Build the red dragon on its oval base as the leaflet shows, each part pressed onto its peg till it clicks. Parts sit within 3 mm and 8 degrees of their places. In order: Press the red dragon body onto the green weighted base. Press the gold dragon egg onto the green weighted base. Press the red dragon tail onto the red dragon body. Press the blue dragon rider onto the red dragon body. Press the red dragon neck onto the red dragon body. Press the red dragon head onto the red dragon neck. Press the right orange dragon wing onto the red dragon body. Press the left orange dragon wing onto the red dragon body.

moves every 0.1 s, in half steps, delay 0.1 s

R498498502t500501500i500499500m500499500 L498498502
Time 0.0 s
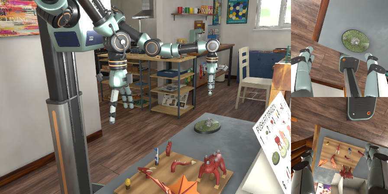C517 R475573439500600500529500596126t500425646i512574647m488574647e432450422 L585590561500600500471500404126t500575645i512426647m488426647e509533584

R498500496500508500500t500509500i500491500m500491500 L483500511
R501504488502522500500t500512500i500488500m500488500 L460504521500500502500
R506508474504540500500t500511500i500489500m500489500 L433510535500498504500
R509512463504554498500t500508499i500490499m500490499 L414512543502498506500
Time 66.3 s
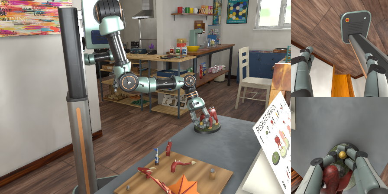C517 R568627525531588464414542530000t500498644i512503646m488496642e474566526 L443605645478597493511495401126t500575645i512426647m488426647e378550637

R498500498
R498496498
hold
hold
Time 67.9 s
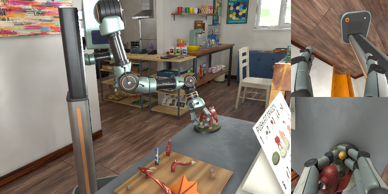C517 R568628524530588464414542529000t500490641i512504643m488495641e474566526 L443605645478597493511495401126t500575645i512426647m488426647e378550637

hold
R496500500
hold
hold
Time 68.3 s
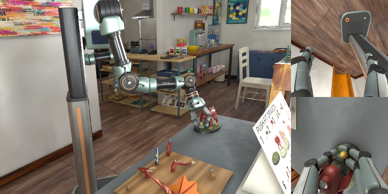C517 R569627524531588464414542529000t500486644i512507644m488497642e474566526 L443605645478597493511495401126t500575645i512426647m488426647e378550637

R494502498t500501500i500518505
R494504498
Ri500518505
R494506498i500518505
Ri500518505
hold
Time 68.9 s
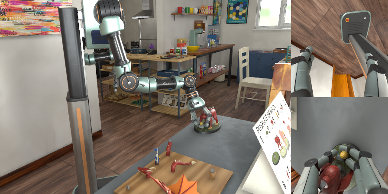C517 R569627524531588463414542529000t500487644i512508644m488498642e474566526 L443605645478597493511495401126t500575645i512426647m488426647e378550637

Ri500510500
Ri500508498
hold
R494504498i500508498
hold
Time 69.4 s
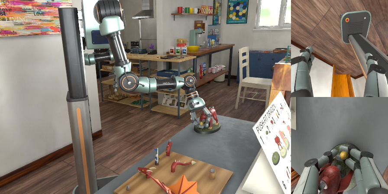C517 R569627524531588464414542530000t500487644i512508642m488497642e474566526 L443605645478597493511495401126t500575645i512426647m488426647e378550637

Ri500508498
Ri500509499
hold
R494504498
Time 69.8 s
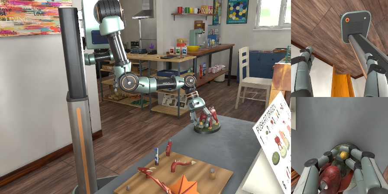C517 R569627524531588464414542530000t500487644i512509641m488497642e474566525 L443605645478597493511495401126t500575645i512426647m488426647e378550637

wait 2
R492506495
R493510493
hold
R493510493
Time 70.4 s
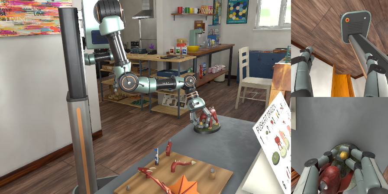C517 R569627524531588464414542530000t500487644i512509640m488497641e474566525 L443605645478597493511495401126t500575645i512426647m488426647e378550637

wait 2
Ri500510499
Ri500510500
Ri500508498
hold
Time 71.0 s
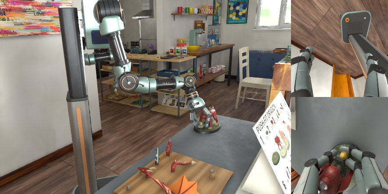C517 R569628524531588464414542530000t500487644i512509640m488497641e474567525 L443606645478597493511495401126t500575645i512426647m488426647e378550637

hold
Ri500508498
hold
hold
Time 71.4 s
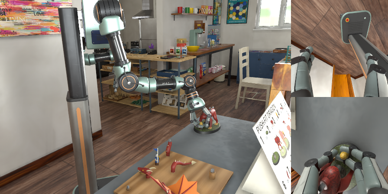C517 R569628524531588465414542530000t500487644i512509639m488496641e474567525 L443605645478597493511495401126t500575645i512426647m488426647e378550637

hold
R494510496i500506501
R496510498i500501500m500501500
R496510500t500498500i500502500m500502500
Rt500497500i500504500m500504500
Rt500496500i500506500m500506501
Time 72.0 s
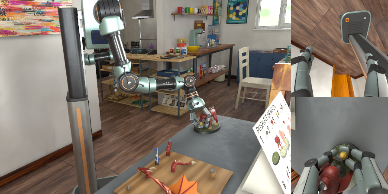C517 R568628524531588464414542530000t500486644i512508639m488495639e474566525 L443605645478597493511495401126t500575645i512426647m488426647e378550637

Rt500492500i500515503m500518504
Rt500485501i500528506m500531507
Ri500534506m500543507
Rt500491501i500536506m500545507
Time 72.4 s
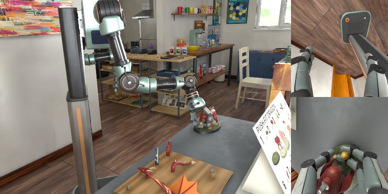C517 R570627524531588464414543529018t500474645i512516640m488504640e475566525 L443605645478597493511495401126t500575645i512426647m488426647e378550637

Ri500536505m500545505
Ri500535504m500544504
Rt500499500i500535503m500545503
Ri500535502m500545502
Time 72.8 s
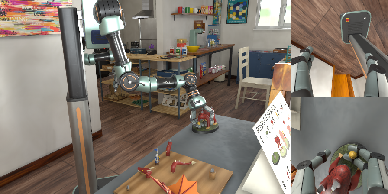C517 R570625524532587463415543529044t500469646i512538645m488521642e476566526 L443606645478597493511495401126t500575645i512426647m488426647e378550637

Rm500543501
Ri500518500m500540500
Ri500514500m500539499
Ri500511500
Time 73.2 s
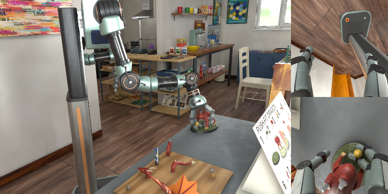C517 R571624524531588464414542529055t500468646i512549647m488531645e476566525 L443606645478597493511495401126t500575645i512426647m488426647e378550637

Ri500509501m500537499
Ri500506501
Ri500504501
Ri500502501
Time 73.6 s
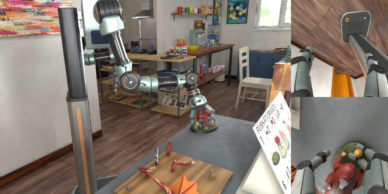C517 R571624524530588464414542529055t500468646i512549647m488531646e476566525 L443606645478597493511495401126t500575645i512426647m488426647e378550637

Ri500500501m500537499
Ri500498501m500537499
Ri500497501m500537499
Ri500495501
Ri500494500
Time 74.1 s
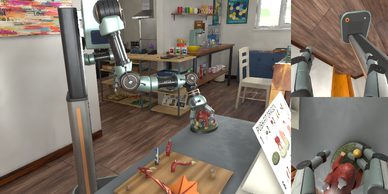C517 R570625524530588464414541529052t500468646i512546647m488528647e476566525 L443605645478597493511495401126t500575645i512426647m488426647e378550637

Ri500493500
Ri500491500
Ri500490499m500540498
Ri500489499
Ri500488499m500541498
Ri500486499
Ri500485499m500542498
Ri500484498
Ri500483498m500543497
R488528497i500482498
R494520498i500481497m500544497
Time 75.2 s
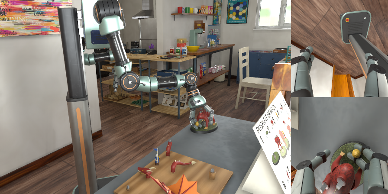C517 R570625524530588464414541530050t500468646i512544647m488527646e476566525 L443605645478597493511495401126t500575645i512426647m488426647e378550637

R498510496i500480497m500545497
R502502496i500479497
R502498498i500477497
Ri500474496
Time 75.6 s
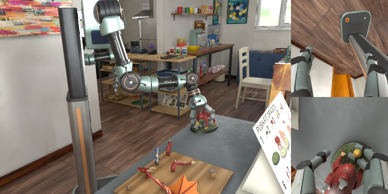C517 R571624524529589464414541530054t500468646i512547647m488532647e477566525 L443605645478597493511495401126t500575645i512426647m488426647e378550637

Ri500471496
R496502500i500469495
Ri500468494m500538496
Ri500468494m500537496
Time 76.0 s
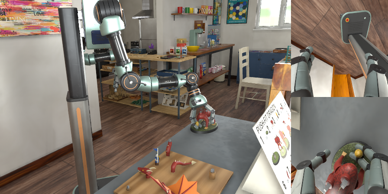C517 R571624524530588464414542530054t500468646i512546646m488534647e476566525 L443605645478597493511495401126t500575645i512426647m488426647e378550637

Ri500467494m500537497
Ri500466493m500536497
Ri500465493
Ri500464492m500535497
Ri500463492
Ri500462491m500535497
Ri500461491
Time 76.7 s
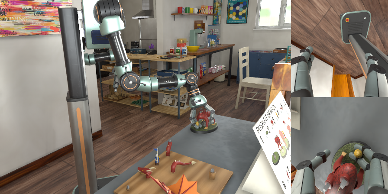C517 R571624524531588464414542530053t500468646i512544646m488532647e476566525 L443605645478597493511495401126t500575645i512426647m488426647e378550637

Ri500460491m500535498
Ri500460490
Ri500460490m500535498
Rt500479500i500514500
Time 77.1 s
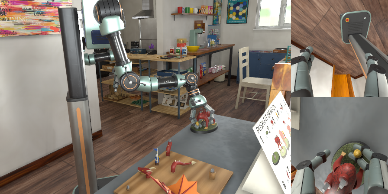C517 R570624524530588464414542530051t500468646i512542646m488530647e476566525 L443605645478597493511495401126t500575645i512426647m488426647e378550637

Rt500477500i500517499
Ri500519498
Ri500518496
Ri500511498
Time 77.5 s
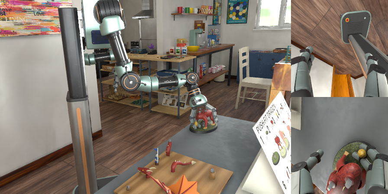C517 R571623524531588463414542529089t500447646i512562645m488544647e477566525 L443605645478597493511495401126t500575645i512426647m488426647e378550637

Ri500505501
Rt500499500i500497503
hold
hold
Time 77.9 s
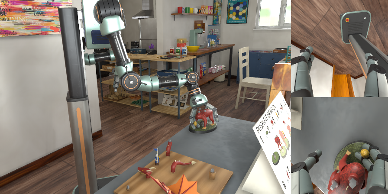C517 R571623524530588463414542529094t500445646i512565646m488548647e477566525 L443605645478597493511495401126t500575645i512426647m488426647e378550637

Ri500500502
Ri500498503
Ri500496503
Ri500496503
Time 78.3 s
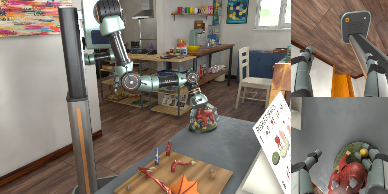C517 R571623524530588464414541529094t500445646i512565647m488548648e477566525 L443605645478597493511495401126t500575645i512426647m488426647e378550637

Ri500498503
R494514502500498498500i500499502
R494514503498492498500i500502501
R496514506494488500500i500504500
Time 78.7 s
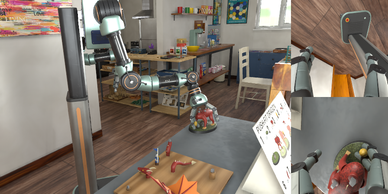C517 R571623524530588464413541528094t500445646i512565648m488548648e477566526 L443605645478597493511495401126t500575645i512426647m488426647e378550637

R495514508490482499500i500506498
R493514509488478499500i500507497
R491514509486476497500i500506497
R489514507486476497500i500504497
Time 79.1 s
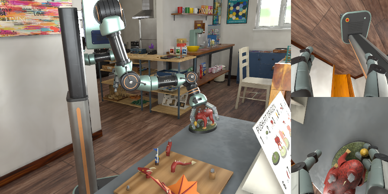C517 R572623526534586461410542513098t500445646i512570646m488550648e475566529 L443606645478597493511495401126t500575645i512426647m488426647e378550637

R489514507486476497500i500500499
R490514505486478497500i500495501
R490514503488480497500i500490504
R492514499492486497500i500487505
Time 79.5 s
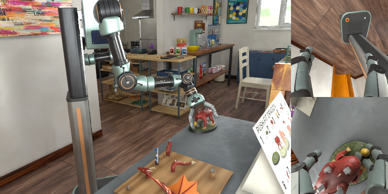C517 R572623529542581459410543495098t500445646i512571645m488548647e471567532 L443605645478597493511495401126t500575645i512426647m488426647e378550637

Ri500489505
Ri500489505
Ri500487505
Ri500486504
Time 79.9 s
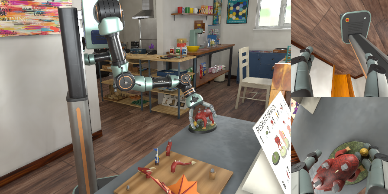C517 R571623529543580459411544490096t500445646i512569647m488547647e470567532 L443605645478597493511495401126t500575645i512426647m488426647e378550637

Ri500486503
Ri500489502
Ri500503500
Ri500501501
hold
Ri500500502
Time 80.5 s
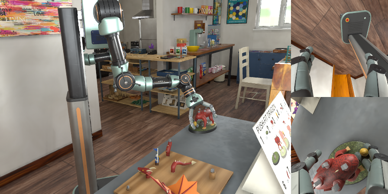C517 R571623529544580459411544490097t500445646i512570647m488548647e470567532 L443605645478597493511495401126t500575645i512426647m488426647e378550637

hold
Ri500501501
Ri500506498
Ri500510496
Ri500512494
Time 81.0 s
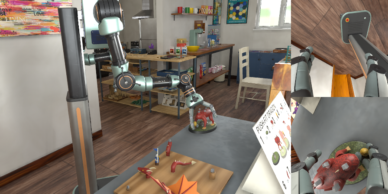C517 R571622529543580459411544490100t500445646i512576647m488549647e470567532 L443605645478597493511495401126t500575645i512426647m488426647e378550637

hold
Ri500501499
Ri500506496
Ri500508495
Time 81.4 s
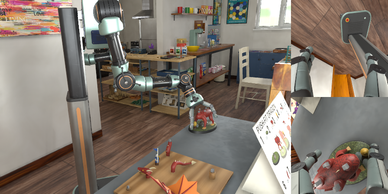C517 R572622529544580459411544490104t500445646i512583644m488549647e470567532 L443605645478597493511495401126t500575645i512426647m488426647e378550637

R495510494
R498502498
R498496500i500502498
R494492502
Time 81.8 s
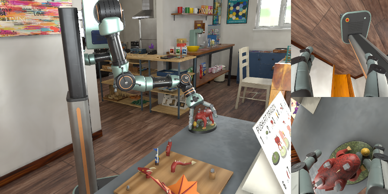C517 R572622530544580459411544490110t500445646i512590639m488553647e470567532 L444605645478597493511495401126t500575645i512426647m488426647e378550637

R486490503t500501500
R483486507i500503498
R483478509
R483474511t500502500
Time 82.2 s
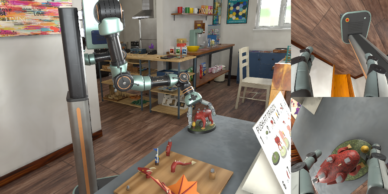C517 R569619531544580459411544490113t500445646i512587641m488564645e467567534 L443605645478597493511495401126t500575645i512426647m488426647e378550637

R483474509
R481474507
R479474506
R478474504
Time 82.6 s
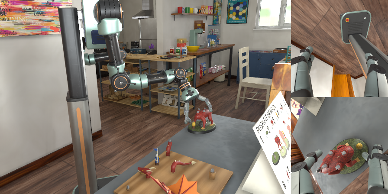C517 R565613533544580459411544489113t500447645i512589640m488566645e462567537 L443605645478597493511495401126t500575645i512426647m488426647e378550637

R480480500
R488486497
R494494498
R498496498
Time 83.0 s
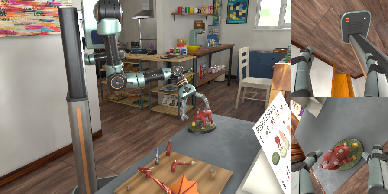C517 R562610533544580459411544489113t500447645i512589640m488566645e459567538 L443605645478597493511495401126t500575645i512426647m488426647e378550637

R498498498
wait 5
R500500500
hold
hold
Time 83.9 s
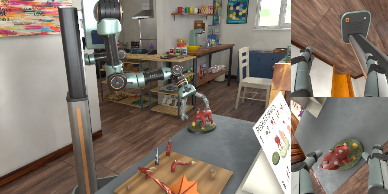C517 R562611533544580459411544489113t500447645i512589640m488566645e459567538 L443605645478597493511495401126t500575645i512426647m488426647e378550637

hold
R511498493
R521496484
R530494476
R532496475
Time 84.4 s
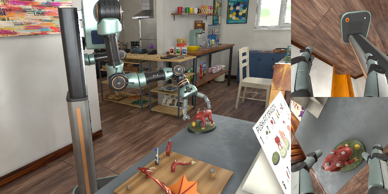C517 R566610531544580459411544489113t500447645i512589640m488566645e464567534 L443605645478597493511495401126t500575645i512426647m488426647e378550637

R524498480
R513500489
R502504496
R500508498
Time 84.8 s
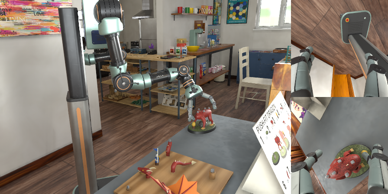C517 R570610527544580459411544490113t500447645i512589640m488566645e468567531 L443605645478597493511495401126t500575645i512426647m488426647e378550637

R498512500
R498514500
R498516498
R500514498
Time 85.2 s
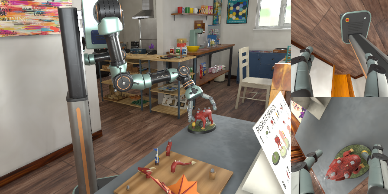C517 R570611527544580459411544489112t500447645i512589640m488564645e468567531 L443605645478597493511495401126t500575645i512426647m488426647e378550637

hold
hold
Rt500497500i500477506m500486502
Rt500501500i500473506m500483502
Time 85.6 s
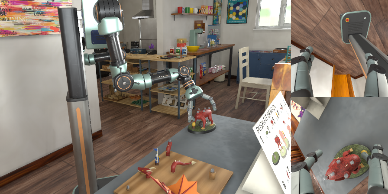C517 R570611527543580459410543489112t500447645i512588641m488564645e468567531 L443605645478597493511495401126t500575645i512426647m488426647e378550637

Rm500483502
Ri500488500m500486501
Ri500488500m500500501
Rt500501500i500488500m500501500
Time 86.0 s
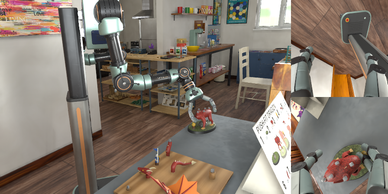C517 R570613527544580459411543489090t500448646i512560647m488549646e467567531 L444605645478597493511495401126t500575645i512426647m488426647e378550637

Rt500504500i500488500
R500498500500500500500t500507500i500488500
Rt500508500i500488500
Rt500507500i500488500
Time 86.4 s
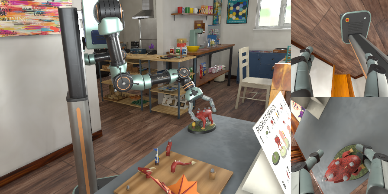C517 R570613527544580459411544489079t500453646i512545647m488552646e468567531 L443605645478597493511495401126t500575645i512426647m488426647e378550637

Rt500506500i500488500
Rt500505500i500488500m500499500
Rt500507500i500488500
Rt500511500i500488500
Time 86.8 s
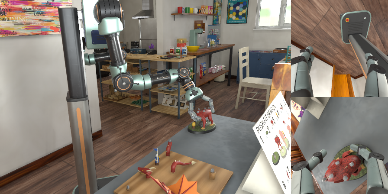C517 R570613527544580459411544489064t500460646i512531647m488552646e468567531 L443605645478597493511495401126t500575645i512426647m488426647e378550637

Rt500512500i500495500
Rt500512500i500495500
Rt500502500i500499500
Rt500504498i500494498m500493500
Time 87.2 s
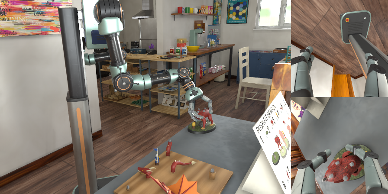C517 R570613527544580459411544489047t500473646i512522647m488552646e468567531 L443605645478597493511495401126t500575645i512426647m488426647e378550637

Rt500511495i500489496m500485500
Rt500521491i500482493m500477499
Rt500519492i500485494m500478499
Rt500516494i500485496m500477497
